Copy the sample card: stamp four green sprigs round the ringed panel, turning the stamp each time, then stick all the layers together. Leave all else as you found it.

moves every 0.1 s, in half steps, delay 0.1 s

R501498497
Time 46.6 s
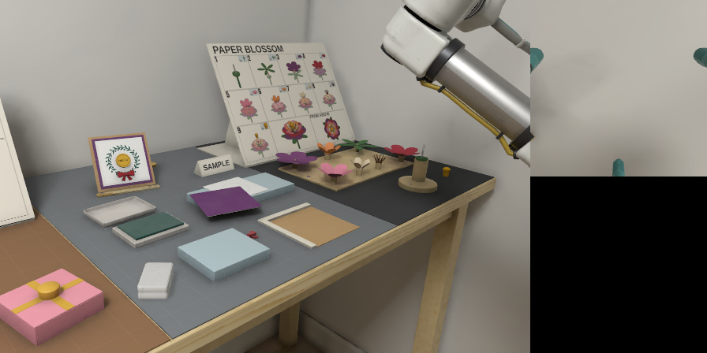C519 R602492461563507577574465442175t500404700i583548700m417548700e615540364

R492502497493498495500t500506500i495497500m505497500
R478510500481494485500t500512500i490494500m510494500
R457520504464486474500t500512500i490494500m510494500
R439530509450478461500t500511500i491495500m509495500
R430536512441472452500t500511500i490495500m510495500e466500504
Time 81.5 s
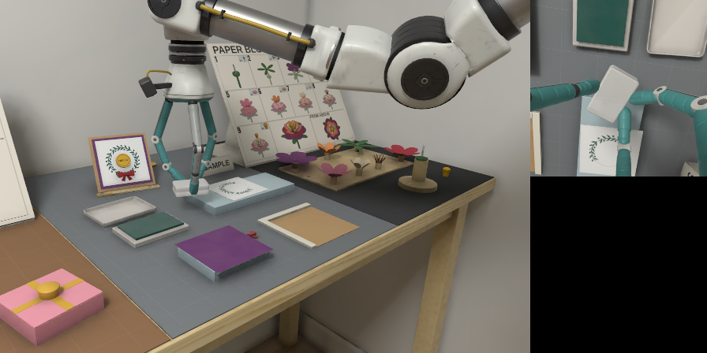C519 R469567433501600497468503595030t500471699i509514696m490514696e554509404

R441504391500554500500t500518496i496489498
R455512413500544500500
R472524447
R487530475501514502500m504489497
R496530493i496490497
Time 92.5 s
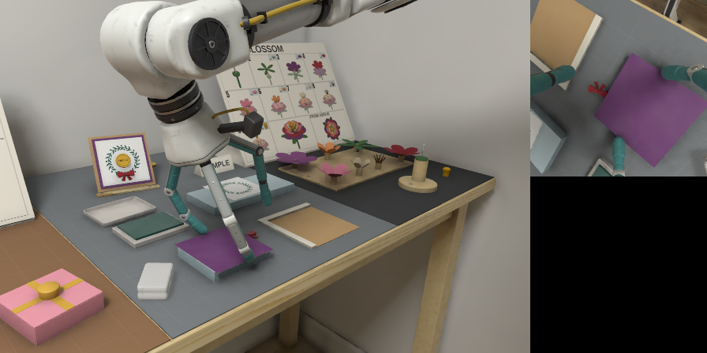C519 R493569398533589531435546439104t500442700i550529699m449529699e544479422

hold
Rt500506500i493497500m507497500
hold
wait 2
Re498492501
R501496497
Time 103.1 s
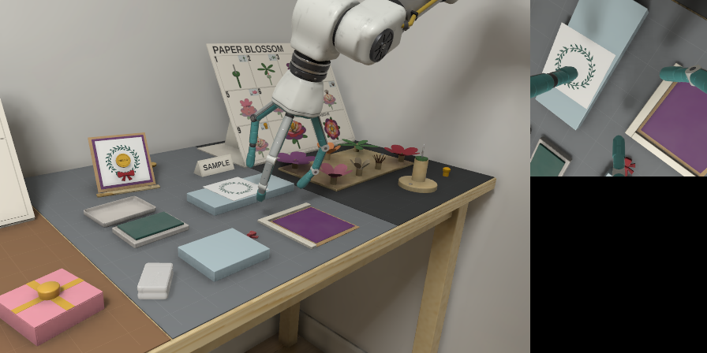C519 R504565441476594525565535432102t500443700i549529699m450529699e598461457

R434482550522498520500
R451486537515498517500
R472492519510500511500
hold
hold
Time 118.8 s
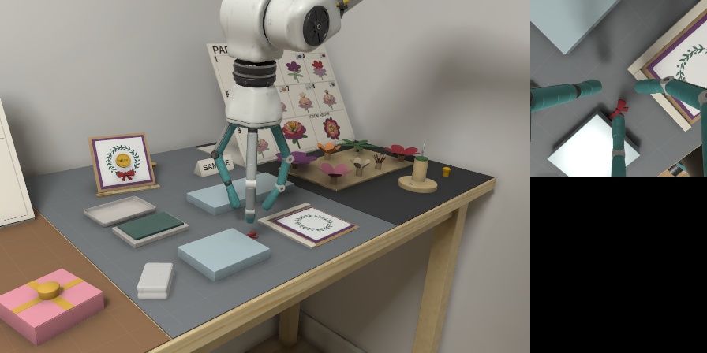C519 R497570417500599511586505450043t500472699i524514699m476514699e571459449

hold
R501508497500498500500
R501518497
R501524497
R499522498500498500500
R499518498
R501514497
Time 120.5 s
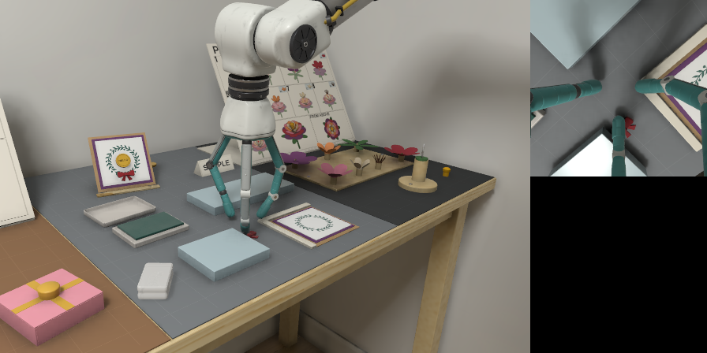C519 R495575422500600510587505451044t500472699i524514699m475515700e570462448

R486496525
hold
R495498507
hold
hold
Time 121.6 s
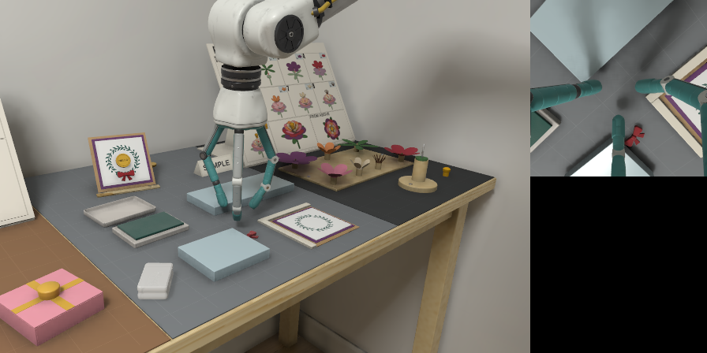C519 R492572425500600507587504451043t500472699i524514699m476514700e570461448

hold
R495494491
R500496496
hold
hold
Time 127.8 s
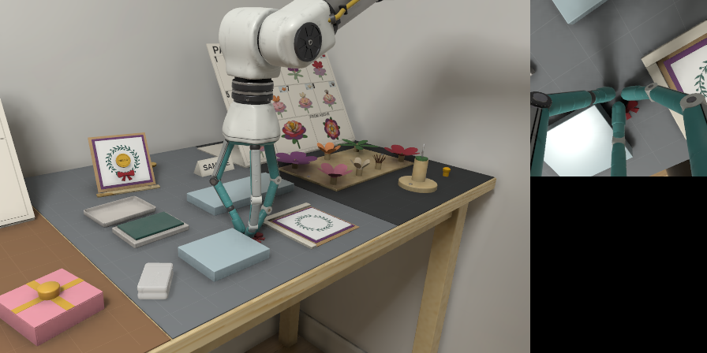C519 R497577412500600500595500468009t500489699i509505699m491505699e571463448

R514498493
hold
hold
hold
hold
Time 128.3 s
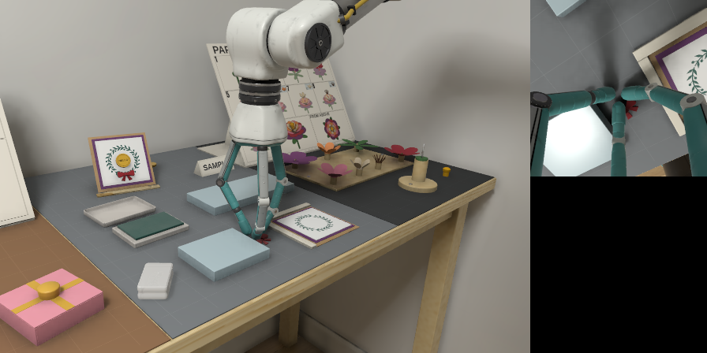C519 R499577411500600500595500468009t500489699i509505699m491505699e572463449

R499496498
R499492498
R499488498
R498484496t500497500i503502500m497502500
R498484496t500491500i508505500m492504500
R498482496t500486500i512507500m488507500
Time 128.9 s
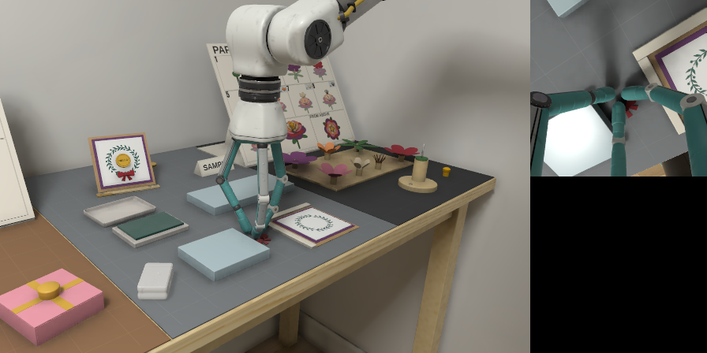C519 R499575411500600500595500468010t500489699i510505699m490506699e573462449

R501482497t500486500i513507500m487507500
R503482496
R504482495
R505482493i501501500m499501500
R505484493
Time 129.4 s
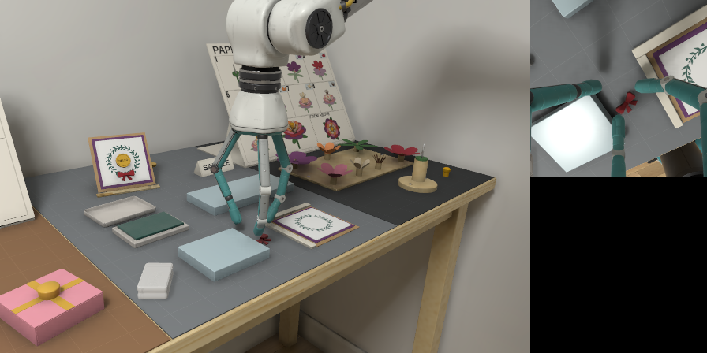C519 R499572411500600500595500468044t500472699i525514699m475514699e573461450

R503486494
hold
R501494497
hold
hold
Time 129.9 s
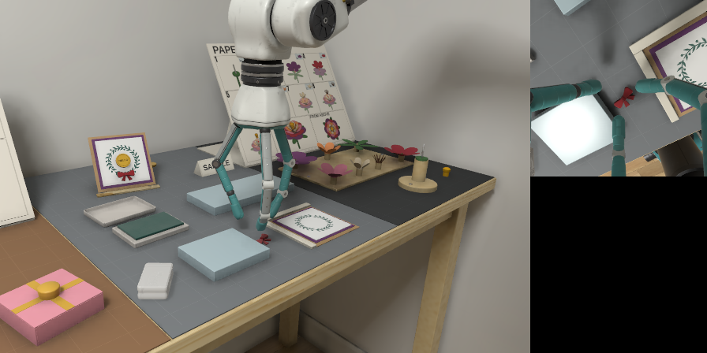C519 R500570411500600500595500468044t500472699i525514699m475514699e574460450

R498506492503500501500t500501500i498499500m501499500
R497514486t500505499i493496498m507496498
R499524485501498502500t500502500i498499500m502499500
R499526489t500502500i497498500m503498500
R501524493t500506499i493496499m506496499
R500520496t500502500i499499500m501499500
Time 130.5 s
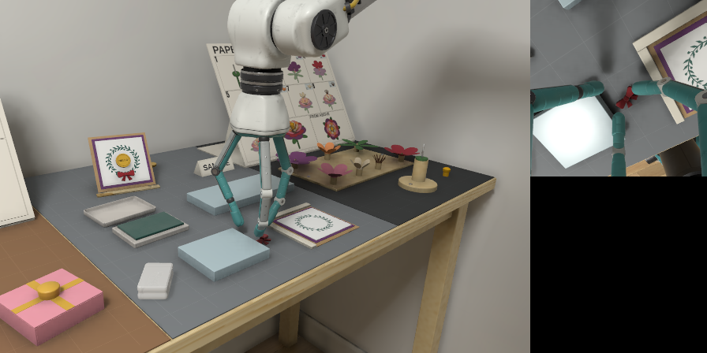C519 R499573409500600500595501469037t500474699i521512699m479512699e573462449

R499514498t500506501i497498501m503498501
R499508498t500502501i498499501m502499501
Rt500504500m502499501
R502506499t500504500i500501500m503498501
Ri500501500
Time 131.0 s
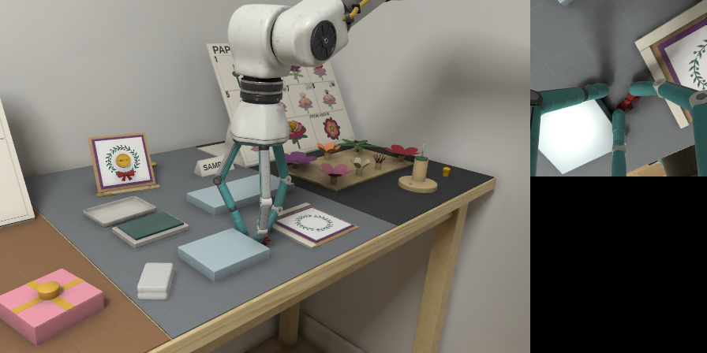C519 R499576409499600500595501469027t500481699i518510700m483510699e572463449

hold
Rm503497501
Rt500504499i493497498m504497499
Rt500507498i489495497m508495498
Rt500506498
Ri490495497
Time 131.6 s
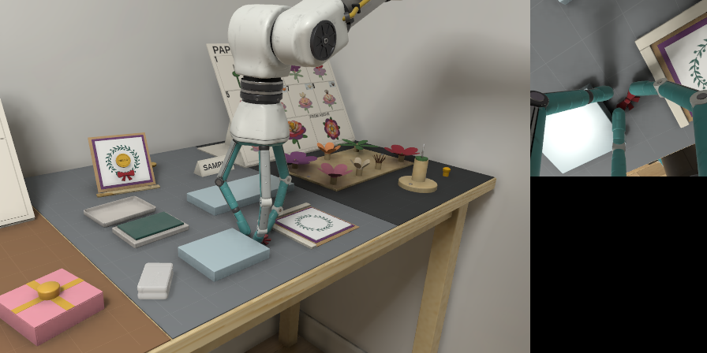C519 R500576409499600500595501469019t500488699i517510700m486508698e572463449

Rt500494502i497498501m497502503
Rm495503503
Ri497498501
Rt500493500i502500500m488506503
Rt500489500i508503500m481510503
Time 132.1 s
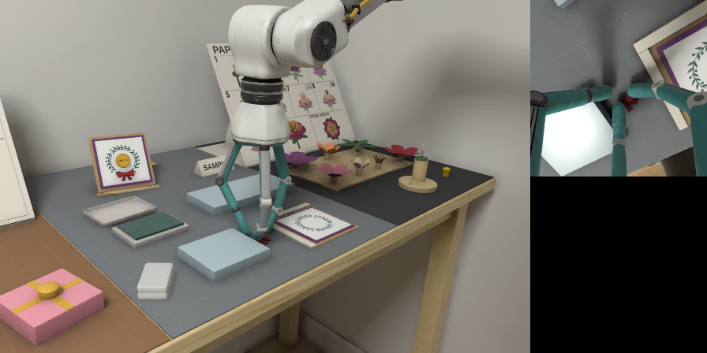C519 R500576409499600500595501469017t500485700i515510700m490506698e572463449

R500504496500500500500i509504500m479511503
Ri508504500m480511503
Ri502501500m482509503
Ri499500499m487507502
R499498494m494500501
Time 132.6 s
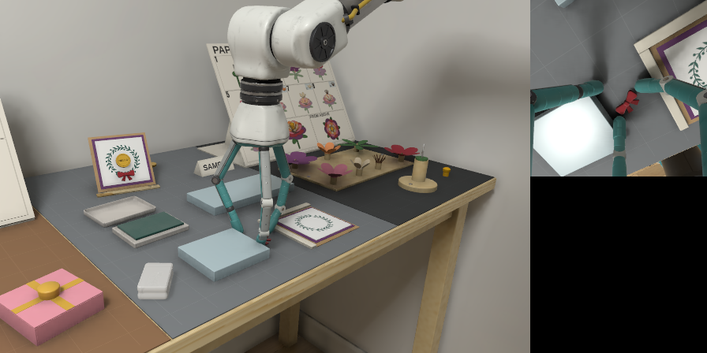C519 R500576409500600500595500469044t500474700i524514700m474518700e572464449

Rm496499501
R499496494m497498500
R499494494m497497500
R499490494m498496500
R500486496m498496500
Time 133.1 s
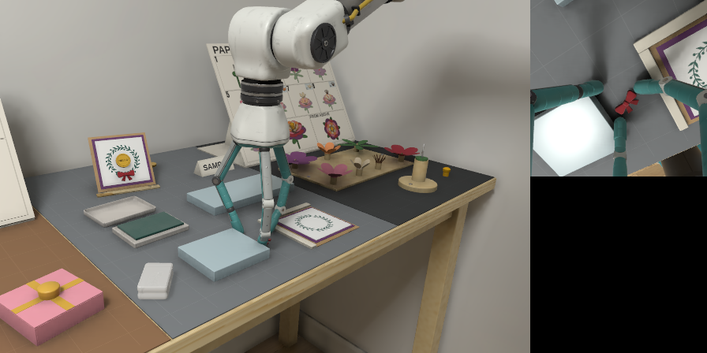C519 R500576409500600500595500469043t500474700i523513699m474517700e572464449

R498484496m499495500
R498486496
R498486496m499496500
R498486496m499496500
hold
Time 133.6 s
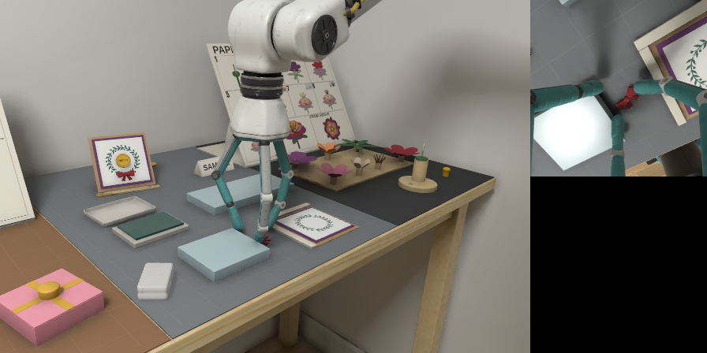C519 R499574409499600500595501469041t500474700i523513699m475513700e572462449

R501492497m500499500
R501496497m502501500
Rm503502500
hold
hold
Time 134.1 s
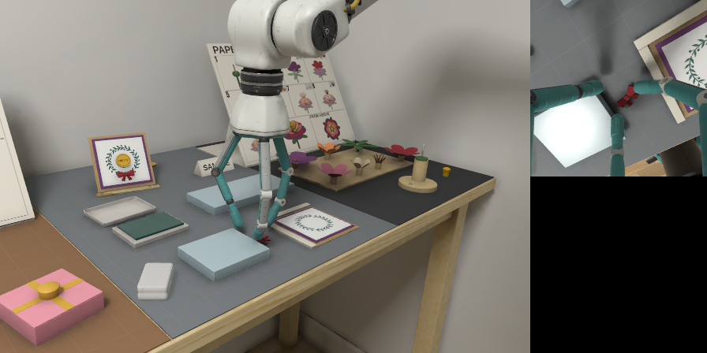C519 R499573409499600500595501469040t500474700i523513699m476513700e572462449

R501506497
R501516497499500498500
R501520497e496504497
R501520497
hold
R501506497
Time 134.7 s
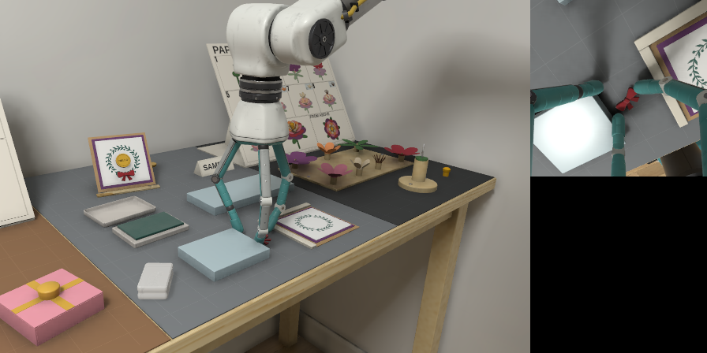C519 R500576409500600500595500469039t500474700i523513699m477513700e572463449

Rm499500500
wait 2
Rt500506500i496498500m500499500
Ri491495500
Rt500506500
Rt500506500i501500500
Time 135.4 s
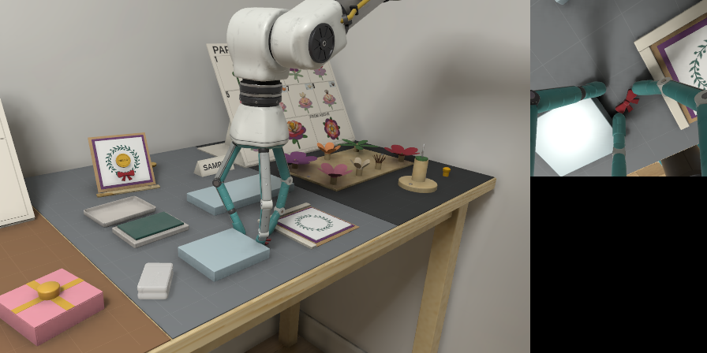C519 R500577409500600500595500469034t500479700i520512699m478513699e571463448

Rt500503499i496498498m504497499
Rt500505498i492495497m509495498
Rt500504498
Rt500505499i490495498m509495498
hold
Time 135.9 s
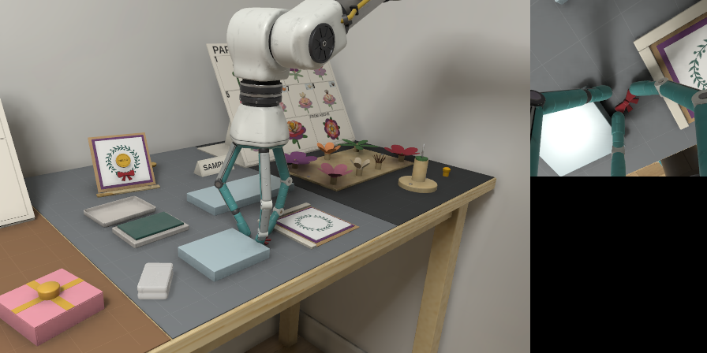C519 R500577409500600500595500469026t500486698i519510699m480511699e571463448

hold
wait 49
R496496497
R497492499
R499480498
R504470500501504502500t500502500i489495498m509496498
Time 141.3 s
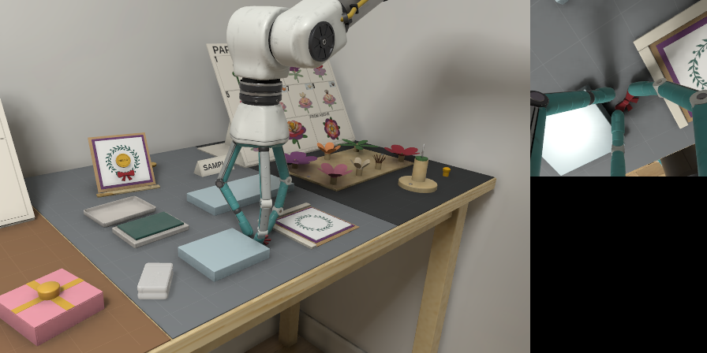C519 R500576409500600500595499469021t500489698i517509699m482510699e571463448

R527466508500516500500t500503499i493497498m507497498
R556468521500530500500i496497499m504498499
R587480533500544500500t500494502i506503503m497502503
R607488541500556500500i507504503m496502503
R613494545500560500500
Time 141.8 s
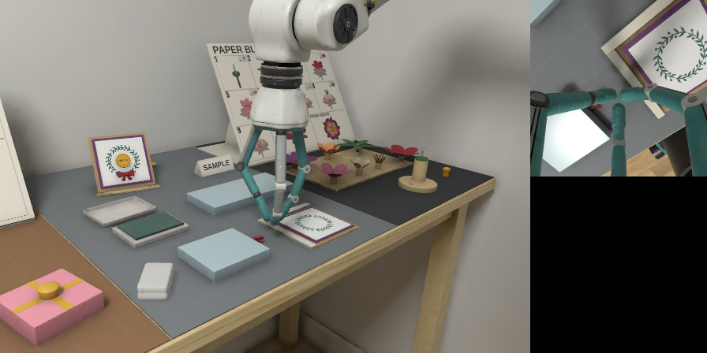C519 R509571413500600500588500453011t500488698i510505698m489507698e580460452

R607498541500556500500
R582504532501544497500
R555508519501528497500
R527508508501516497500
hold
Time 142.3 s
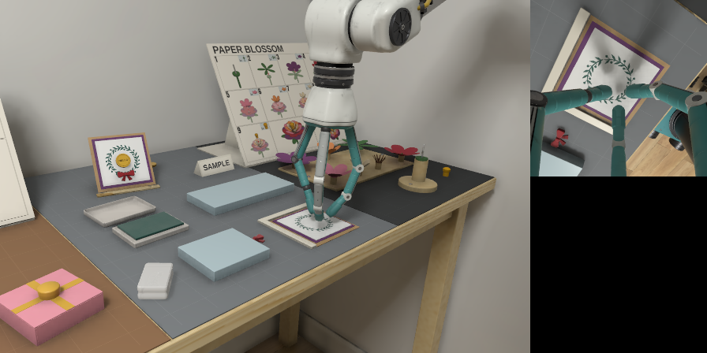C519 R527571420500600500569500427018t500485699i513508700m487507699e600461457

hold
hold
hold
R487498493t500505500i496497500m504498500
R472498490501498502500
R446500483i496497500m504498500e451502492
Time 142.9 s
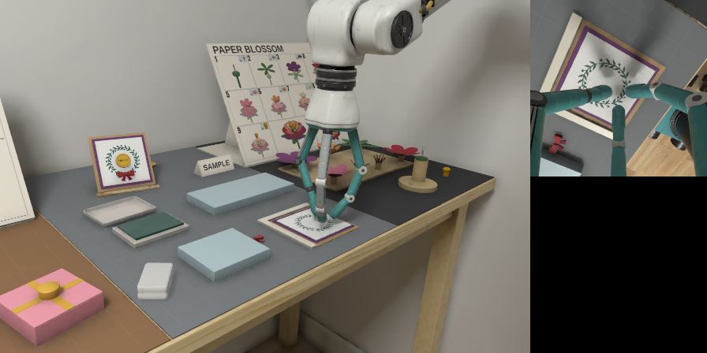C519 R527572420501600500567500426016t500486700i513507700m488507699e601461457

R424500479501496502500t500503499i496498499m504497499e430504487
R403500474500496500500t500507498i491495497m508495497e408504480
R391500469500494500500t500501500i499500500m500500501e400506473
R391500469t500498501m498501501
R398500470501496502500i503502501m497502501
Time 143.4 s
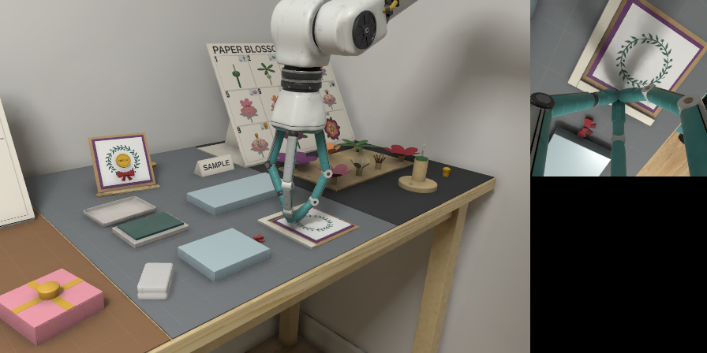C519 R512572417500600500569500428000t500493699i506503698m494503698e586462454

R422500475
R442500480501498502500
R467498488
hold
R496498497
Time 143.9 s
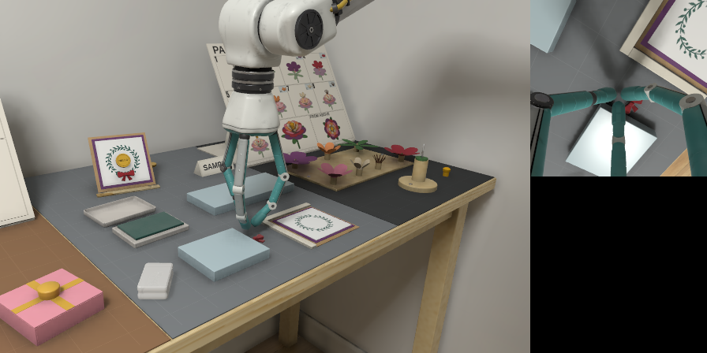C519 R496573412500600500570500429007t500490699i508505699m491505699e572464449

hold
hold
hold
R503502496496490502500
R504506495496482505500
R505512497494476505500
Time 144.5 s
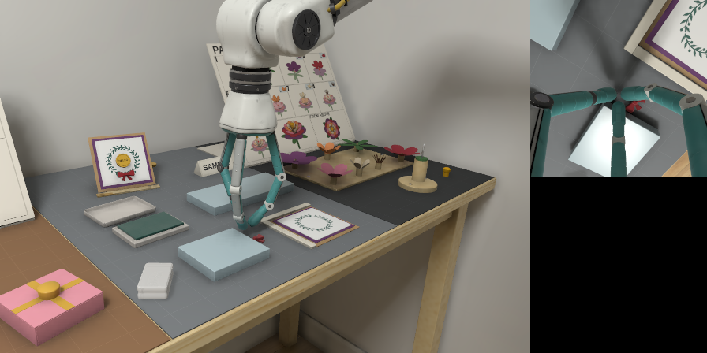C519 R495573412499600500571500430007t500490699i508505699m491505699e572464448

R505514497494478505500
R503514496496484505500
R502512495
R503508494
R507504492
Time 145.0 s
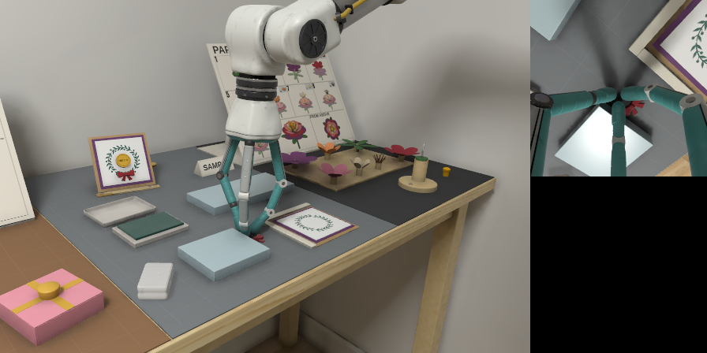C519 R496576412496600496580500440007t500490699i508505699m491505699e575465449

R511500490502500499500
R513500486
R516498483504500495500
R519498481506500495500
R521498480506500495500
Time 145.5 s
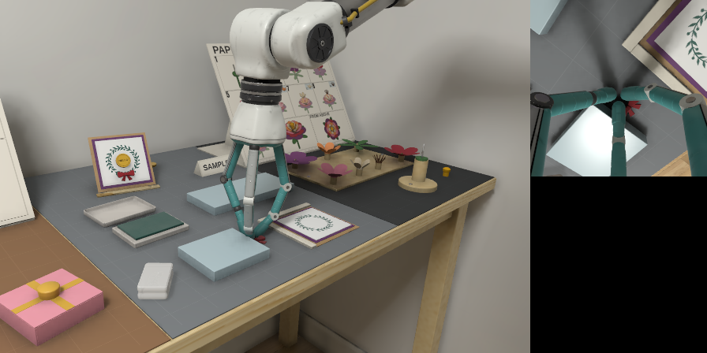C519 R498577410497600497580501440007t500490699i508505699m492505699e575466449

R521498480504500495500
R523498479
R523500479
R523500479
R523498479
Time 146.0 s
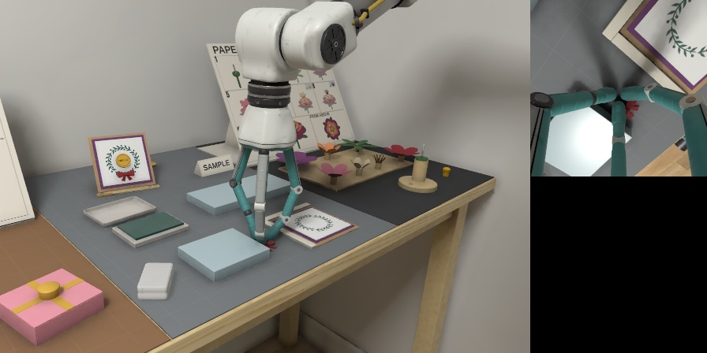C519 R503577406500600500580500440007t500490699i508505699m492505699e575466449

R525498478e509496504
R525498478
R523498479
R522498482
R516498487
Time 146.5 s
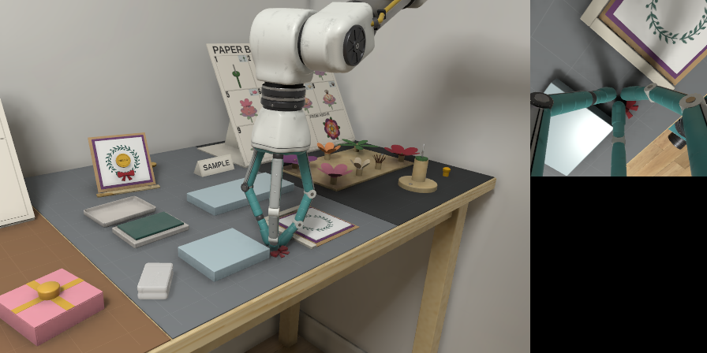C519 R507577403500600500580500440007t500490699i508505699m492505699e577466450

R509498491
hold
hold
hold
R499496498t500497500i502501500m498501500
R499494498t500492500i507504500m493504500
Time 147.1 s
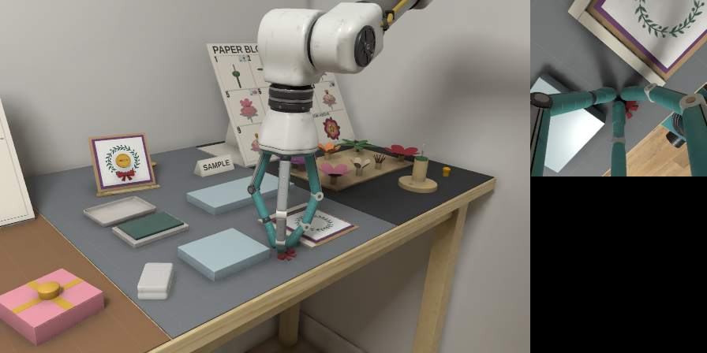C519 R510577401500600500580500440007t500490699i508505699m492505699e577467450

R497490499t500487500i512507500m488507500
R499488498t500485500i514508500m486508500
R499486498
R499486498
R499484498
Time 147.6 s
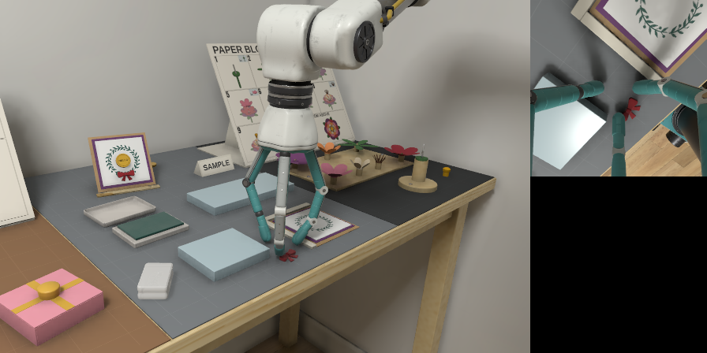C519 R509575401500600499580500440041t500473700i523513699m477513699e577466450

R500484496
R502484495500498500500
R503484494
R503484494
R503484494
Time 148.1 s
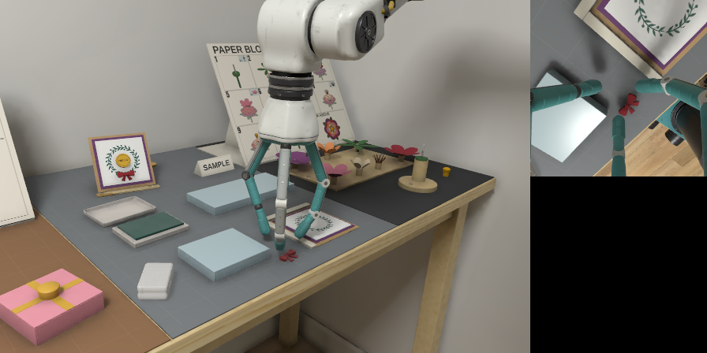C519 R509572401500600499581500441044t500472700i524514699m476514699e578464451

R503486494500498500500
R503490494
R502494495
hold
hold
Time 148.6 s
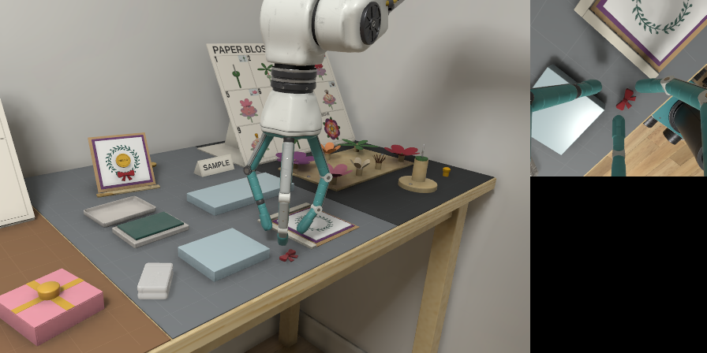C519 R510570400500600499581500442044t500472700i524514699m476514699e578463451

R496508488502498499500
R493520481502496499500
R494530480
R497532486502496499500t500503500i498499500m502499500
R499524494t500509500i493496500m507496500
R501516497t500512500i490494500m510494500
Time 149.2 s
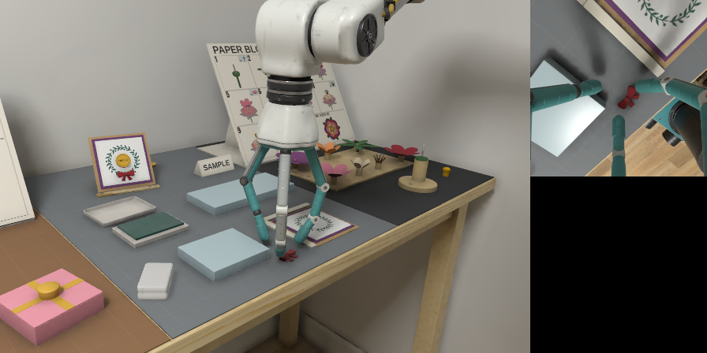C519 R509574398500600500582500443043t500472700i524514699m476514699e575466449

Rt500501500i499499500m501499500
Rt500505498i493496498m507496498
Rt500507498i489495497m510494497
Rt500509498
hold
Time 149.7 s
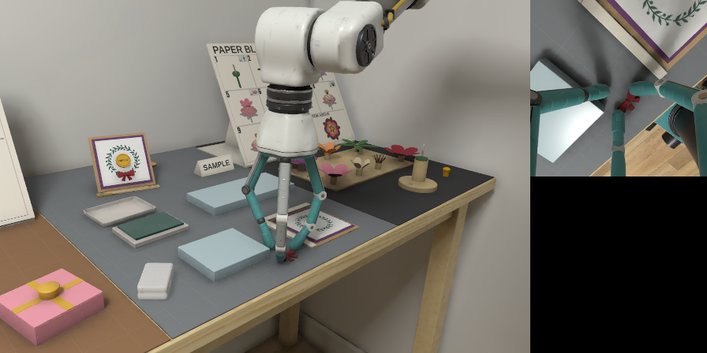C519 R509576398501600500583500444025t500484698i518509699m482510699e575467449

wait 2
R497498499
R497494499
R497484499
R501472502i490496497
R507466505
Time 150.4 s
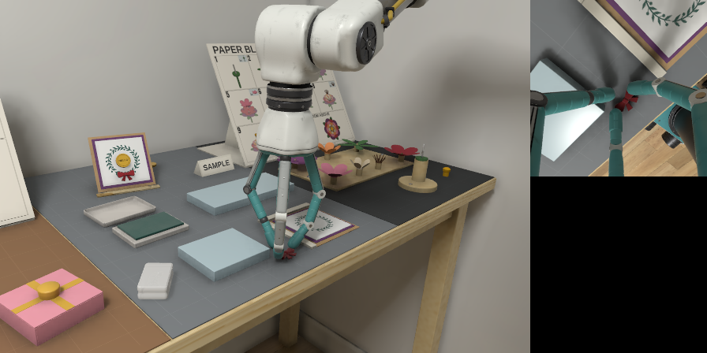C519 R509575398501600500583500444021t500489697i518507699m482506699e575467449

R514466509
R511476508
R506486503
hold
hold
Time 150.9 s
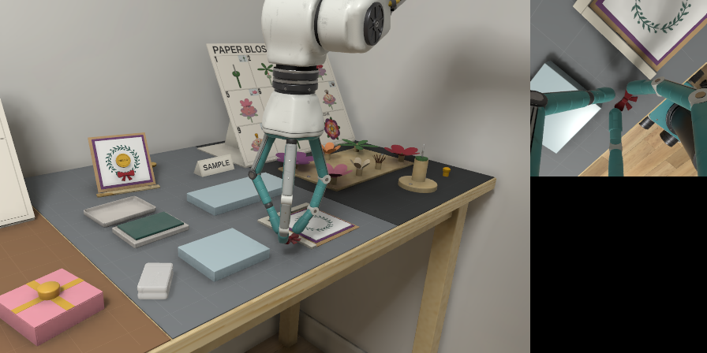C519 R511570400500600500583500444020t500489697i518507699m482506699e578463451

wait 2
R502498499
R510498511500504500500
R522498525500508500500
R542498550500516500500
R559498571500522500500
R571498585500526500500
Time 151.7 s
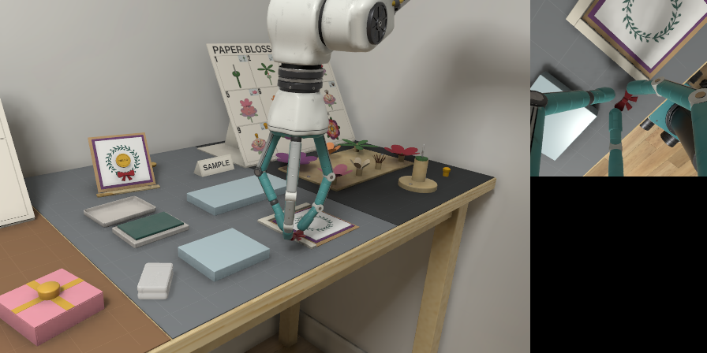C519 R514570403500600500580500441020t500489697i518507699m482506699e582463453

R572500586500526500500e604480527
R558504569500522500500
R538508548500516500500
R519508524
hold
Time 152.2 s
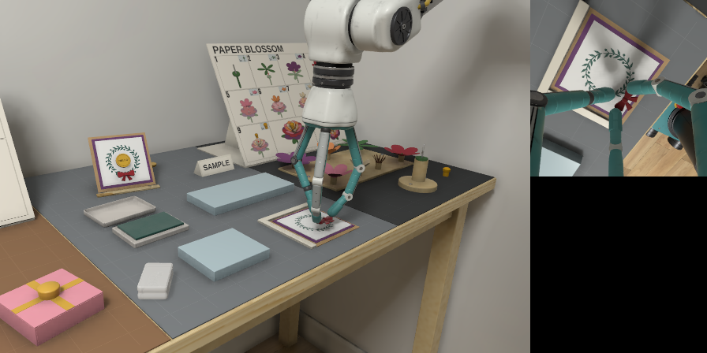C519 R526571419500600500570500428020t500489697i518507699m482506699e600460457

hold
hold
hold
R499504498501498502500
R499512498501496502500
R499516498
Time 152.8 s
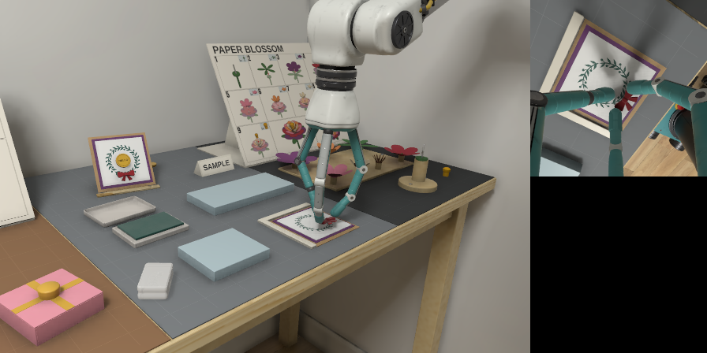C519 R527572420500600500569500427020t500489697i518507699m482506699e601460457

R499516498
R498512496t500497500i493500498m507500498
Rt500491502i499503500m501504500
R501504497t500488502i502505500m497506500
Rt500490502i503506501m496506501
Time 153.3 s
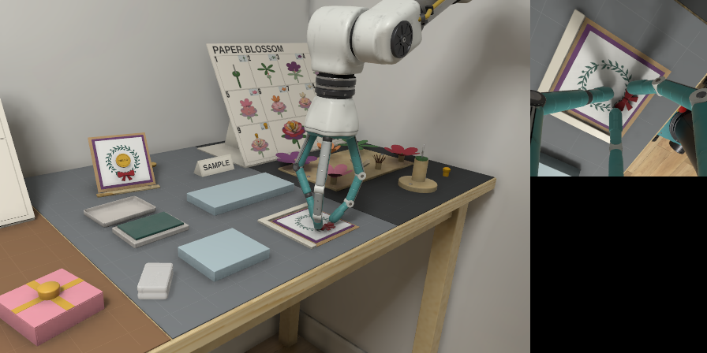C519 R527575421500600500570500428023t500485698i518507699m482506699e601462457

Rm496506501
Ri504506501
R501494497m500501500
R501488497i502503501m500499500
R499482498i500499500
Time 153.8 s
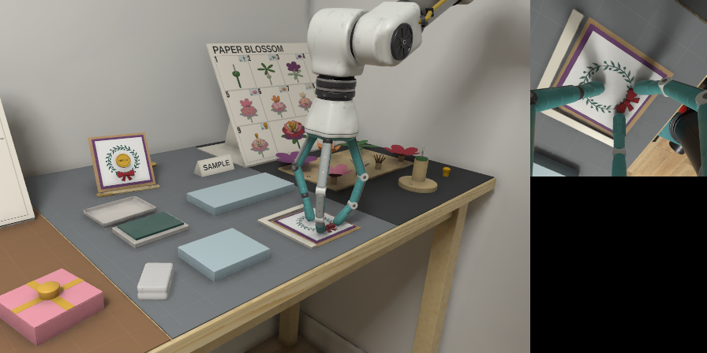C519 R527576420500600500570500428038t500475700i522514699m478513699e601462457

R498482496i499498500
R498486496
hold
R501496497
hold
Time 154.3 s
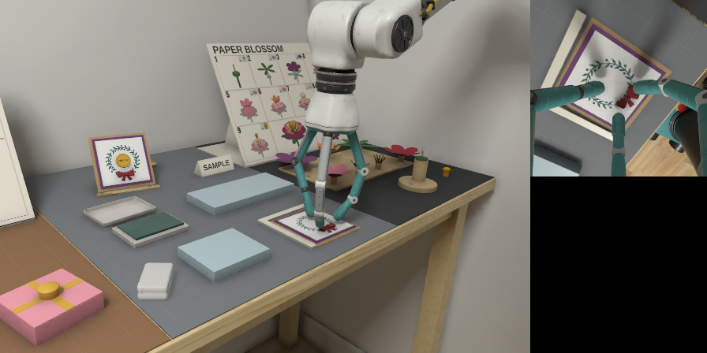C519 R527573420499600500570500428037t500475700i522513700m478512699e601461457

hold
R503498496t500505500i496497500m504498500
R503498494
R505498493t500505500i496497500m504498500
R505498493t500505500i496498500m504497500
R505498493t500505500i496498500m504497500
